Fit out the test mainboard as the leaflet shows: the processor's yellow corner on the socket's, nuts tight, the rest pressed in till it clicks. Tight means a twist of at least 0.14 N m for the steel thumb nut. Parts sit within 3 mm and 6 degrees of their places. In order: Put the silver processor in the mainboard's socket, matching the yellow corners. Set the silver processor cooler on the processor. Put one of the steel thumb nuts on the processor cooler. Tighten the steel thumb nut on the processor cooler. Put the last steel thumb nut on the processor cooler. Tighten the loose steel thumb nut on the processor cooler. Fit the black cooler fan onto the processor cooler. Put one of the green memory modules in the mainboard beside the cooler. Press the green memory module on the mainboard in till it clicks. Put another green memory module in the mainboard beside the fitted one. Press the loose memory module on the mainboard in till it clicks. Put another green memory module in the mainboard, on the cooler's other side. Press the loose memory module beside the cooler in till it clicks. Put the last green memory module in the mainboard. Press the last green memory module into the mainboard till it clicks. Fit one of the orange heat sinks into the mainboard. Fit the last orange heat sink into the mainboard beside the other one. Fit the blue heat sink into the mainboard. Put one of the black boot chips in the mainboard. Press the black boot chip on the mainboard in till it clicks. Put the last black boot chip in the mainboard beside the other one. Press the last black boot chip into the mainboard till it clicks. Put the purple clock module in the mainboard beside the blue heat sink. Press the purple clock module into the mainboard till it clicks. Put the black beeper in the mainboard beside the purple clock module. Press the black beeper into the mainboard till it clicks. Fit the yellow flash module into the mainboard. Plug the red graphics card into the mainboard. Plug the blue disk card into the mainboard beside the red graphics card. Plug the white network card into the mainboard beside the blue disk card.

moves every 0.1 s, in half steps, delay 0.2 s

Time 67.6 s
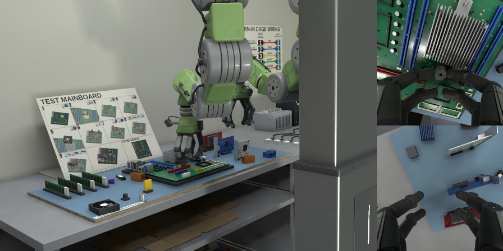C509 R546570676500600500412500452056t519464646i518536647m482536647r482464647e578531610 L500589615500600500547500588017t518517630i518484630m482490631r482510631e515531540

Lt500493497i500509496m500508495r500493495
Lt500485493i500519489m500517487r500483487
Lt500480488i500527481m500525478r500475478
Lt500482489i500526481
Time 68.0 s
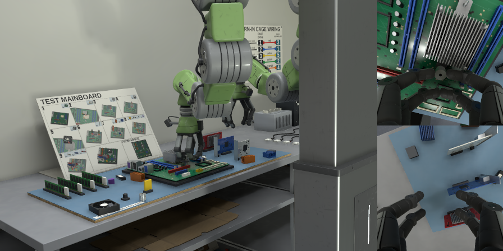C509 R546570676500600500412500452056t519464646i518536647m482536647r482464647e578531610 L500589615500600500547500588013t518515629i518486630m482494630r482506630e515531540

L500498497500502500500t500482489i500528481r500476481
L498500496500508500500t500482488i500528480
L500500494500518500500
L497500494500528500500
L497500494500530500500
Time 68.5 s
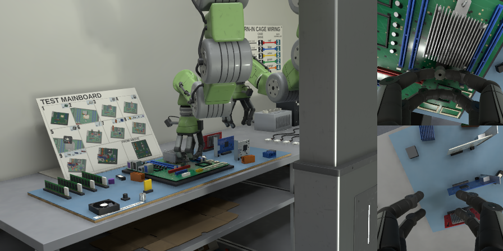C509 R546570676500600500412500452056t519464646i518536647m482536647r482464647e578531610 L500589615500600500549500587011t518513630i518486630m482495629r482505629e515531540

L497500494501520499500
hold
L500500497500502500500
hold
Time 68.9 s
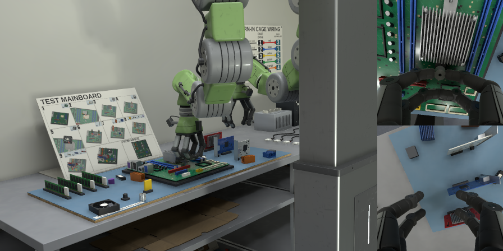C509 R546570676500600500412500452056t519464646i518536647m482536647r482464647e578531610 L499589615500600500563500578011t518513630i518486630m482495629r482505629e515531539

hold
L497500494500524500500
L496500493500542500500
L496500493500534500500
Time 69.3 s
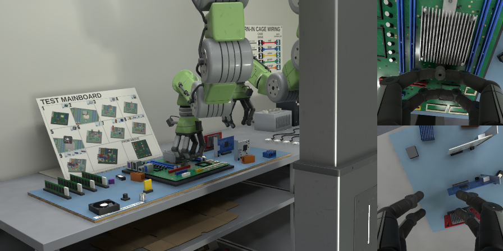C509 R546570676500600500412500452056t519464646i518536647m482536647r482464647e578531610 L499589615500600500563500578011t518513630i518486630m482495629r482505629e515531539

hold
hold
hold
L497500494501524499500
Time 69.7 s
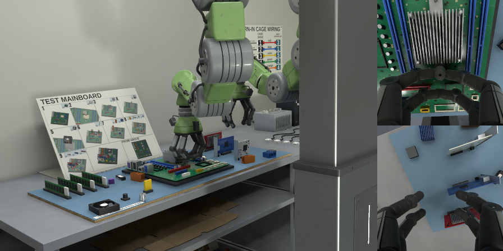C509 R546570676500600500412500452056t519464646i518536647m482536647r482464647e578531610 L499589614500600499577501564011t518513630i518486630m482495629r482505629e515530539

L494500494501544499500
L494500494500536500500
hold
hold
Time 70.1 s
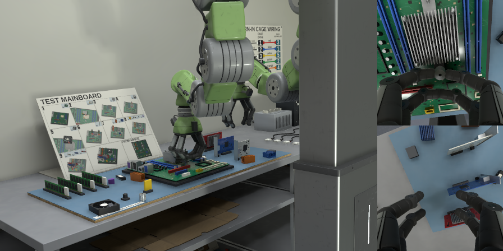C509 R546570676500600500412500452056t519464646i518536647m482536647r482464647e578531610 L498589614500600500585500552011t518513630i518486630m482495629r482505629e515530538

L500500497
Lt501486491i499523485m500520486r500481486
L500500497500500500500t500495497i500509496m500508496r500493496
L500500497500498500500t500501500i500500501m500500501r500500501
